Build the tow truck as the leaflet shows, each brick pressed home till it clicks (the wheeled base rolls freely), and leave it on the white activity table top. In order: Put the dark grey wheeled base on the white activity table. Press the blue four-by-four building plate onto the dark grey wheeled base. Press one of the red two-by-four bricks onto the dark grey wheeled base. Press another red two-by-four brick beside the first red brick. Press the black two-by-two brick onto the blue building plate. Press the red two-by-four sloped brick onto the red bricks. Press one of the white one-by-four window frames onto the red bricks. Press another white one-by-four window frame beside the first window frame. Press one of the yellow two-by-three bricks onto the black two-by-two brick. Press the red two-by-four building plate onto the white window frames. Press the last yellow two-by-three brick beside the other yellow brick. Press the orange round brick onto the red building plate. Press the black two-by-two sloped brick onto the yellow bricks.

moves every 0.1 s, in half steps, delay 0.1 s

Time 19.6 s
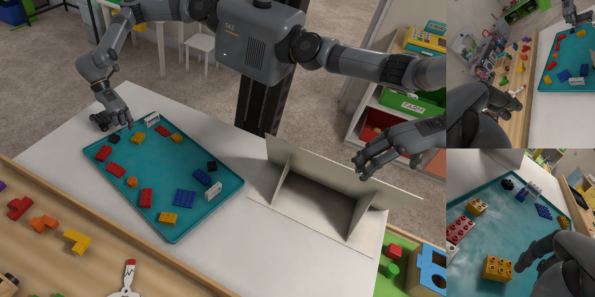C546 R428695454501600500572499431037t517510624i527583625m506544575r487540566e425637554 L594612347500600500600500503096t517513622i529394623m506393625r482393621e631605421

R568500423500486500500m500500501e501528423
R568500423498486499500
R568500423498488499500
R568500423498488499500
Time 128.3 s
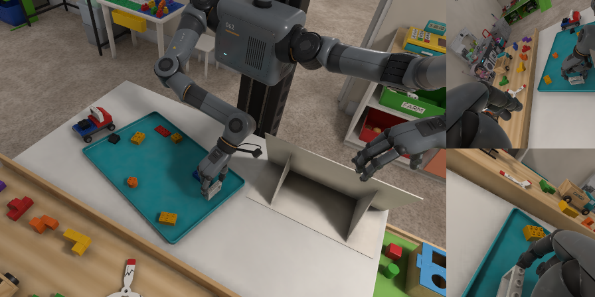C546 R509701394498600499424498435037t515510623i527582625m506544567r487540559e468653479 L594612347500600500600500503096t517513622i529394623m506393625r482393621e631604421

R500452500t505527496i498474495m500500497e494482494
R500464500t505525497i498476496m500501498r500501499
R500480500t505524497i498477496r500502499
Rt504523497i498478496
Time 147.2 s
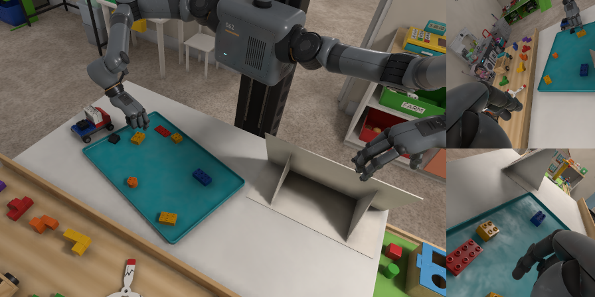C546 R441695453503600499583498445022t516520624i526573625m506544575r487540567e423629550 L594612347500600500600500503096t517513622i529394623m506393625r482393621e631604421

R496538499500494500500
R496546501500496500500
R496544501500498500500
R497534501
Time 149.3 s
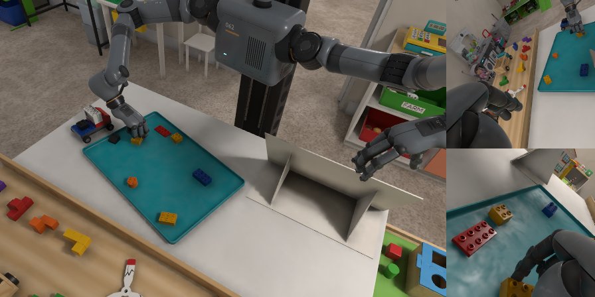C546 R440707453503600499585497447013t513526623i525566625m506544570r487540561e424636548 L594612347500600500600500503096t517513622i529394623m506393625r482393621e631604421

R500462500m500500497r500501497
R502450501e496472505
R502452501
R500462500t507525492m500500497r500501498
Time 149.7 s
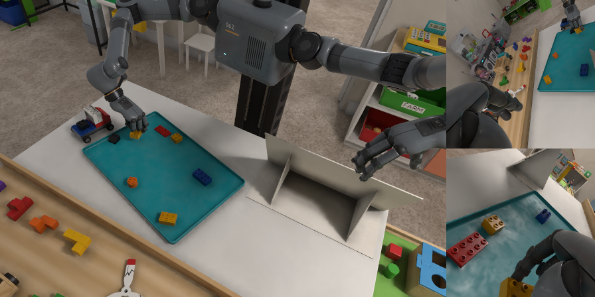C546 R440698453502600499585497447013t514526623i525566625m506544566r487541558e423632549 L594612347500600500600500503096t517513622i529394623m506393625r482393621e631604421

R500480500
hold
hold
hold
R485488502500504500500
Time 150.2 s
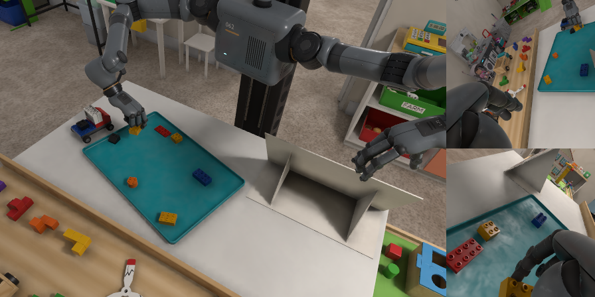C546 R440694453503600499585497447013t515526623i525566625m506544564r487542556e423630550 L594612347500600500600500503096t517513622i529394623m506393625r482393621e631604421

R465474504500508500500
R442460505500514500500
R425450506500520500500
R414450507500524500500
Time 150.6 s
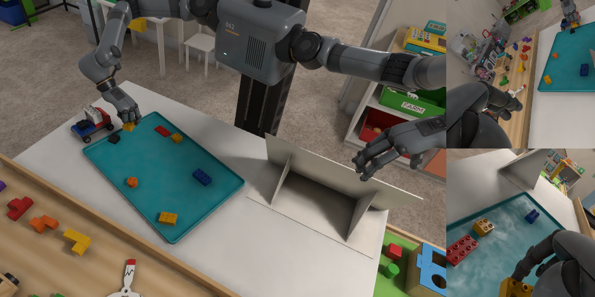C546 R432689453502600499582497442013t515526623i525566625m506544564r487542556e423627551 L594612347500600500600500503096t517513622i529394623m506393625r482393621e631604421

R406456507500526500500t508525492m500501499r500501500
R401470509500526500500
R397484508500528500500e499490497
R397500508500528500500
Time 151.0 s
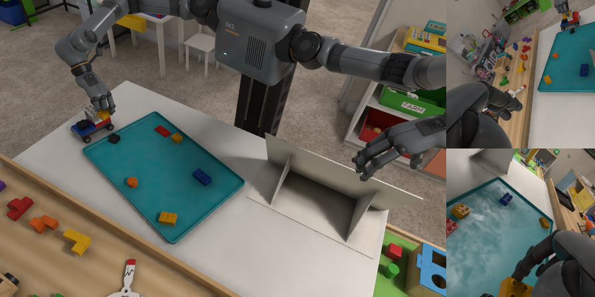C546 R412680455502600498569497428014t516526623i525566625m506545563r486543556e423624553 L594612347500600500600500503096t517513622i529394623m506393625r482393621e631604421

R401510507499526502500
R429532505499520502500
R457550504499512502500
R481552500
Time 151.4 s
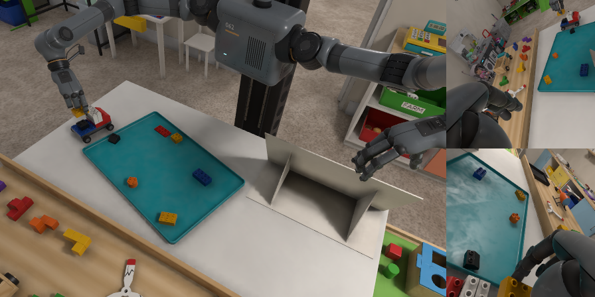C546 R392682457502600498554497416014t517525623i525566625m506545563r486543556e423625550 L594612347500600500600500503096t517513622i529394623m506393625r482393621e631604421

R496540501
R502522501
hold
hold
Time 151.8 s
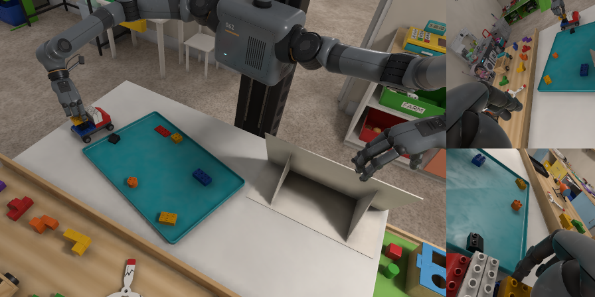C546 R389691457502600498552497415014t517525623i525566625m506545563r486543556e423629548 L594612347500600500600500503096t517513622i529394623m506393625r482393621e631604421

hold
R498500499500496500500
R499500497500492500500t504526492i498476491
R499498496500492500500
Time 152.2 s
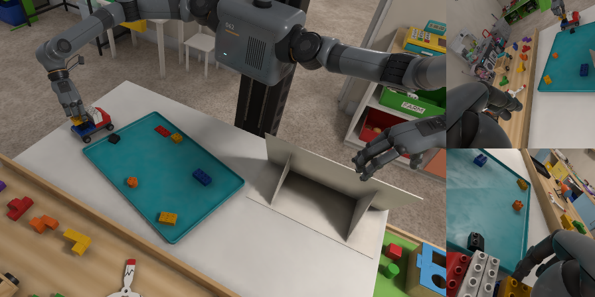C546 R389691457501600498554497416014t517525623i525566625m506545563r486543556e423629548 L594612347500600500600500503096t517513622i529394623m506393625r482393621e631604421

R499498497499492502500
hold
R500500500500498500500
hold
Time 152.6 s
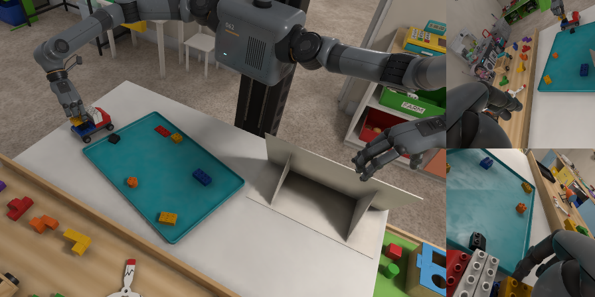C546 R389691456501600498558498419013t516526623i525566625m506545563r486543556e423630546 L594612347500600500600500503096t517513622i529394623m506393625r482393621e631604421

hold
R500506500501504498500
R501512503501506498500
R501510503
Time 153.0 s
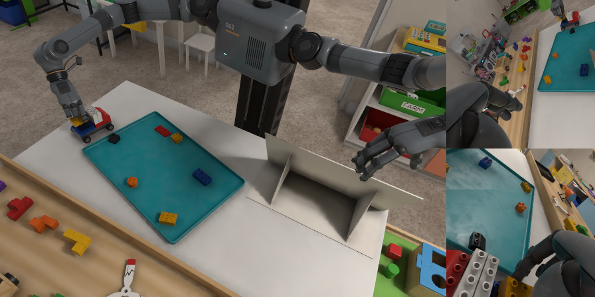C546 R389692456502600498557497418013t516526623i525566625m506545563r486543556e423630546 L594612347500600500600500503096t517513622i529394623m506393625r482393621e631604421

R500506500t506524492i498476491
R500504500
R500504500
R497502501
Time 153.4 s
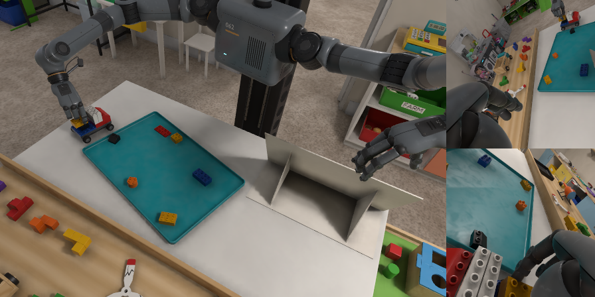C546 R389693456502600498556497417014t517526623i525566625m506545563r486543556e423631546 L594612347500600500600500503096t517513622i529394623m506393625r482393621e631604421

hold
hold
R499502502
R500504500
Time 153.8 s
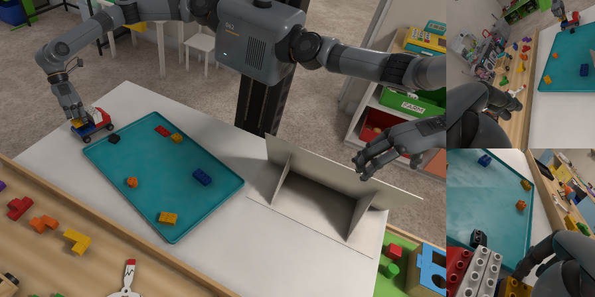C546 R389693456502600498556497417014t517526623i525567625m506545563r486543556e423631546 L594612347500600500600500503096t517513622i529394623m506393625r482393621e631604421

R500504500
R500508500
R500512500
R500516500
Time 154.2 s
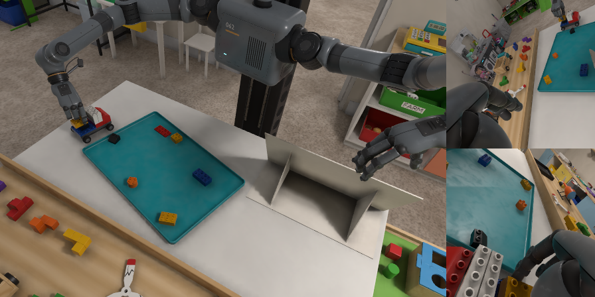C546 R389694456502600498556497417013t516526623i525566625m506545563r486543556e423631546 L595612347500600500600500503096t517513622i529394623m506393625r482393621e631604421

R499518502
R499520502e501502498
R500522500e501498498
Re501502498
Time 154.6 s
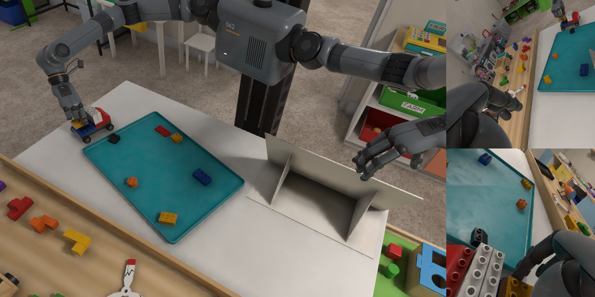C546 R389695456502600497556497417013t516526623i525566625m506545563r486543556e423631545 L595612347500600500600500503096t517513622i529394623m506393625r482393621e631604421

hold
Rt506526492i498475490
hold
hold
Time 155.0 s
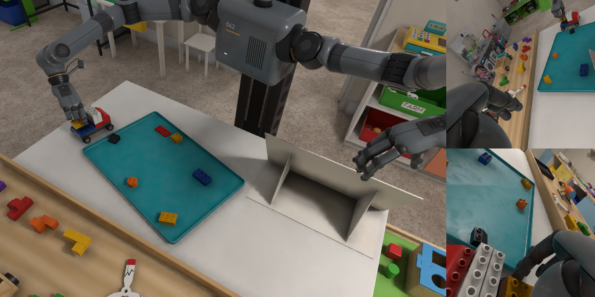C546 R389695456501600497556497417013t516526623i525566624m506545563r486543556e423631545 L595612347500600500600500503096t517513622i529394623m506393625r482393621e631604421

hold
hold
R501516504
R503510505
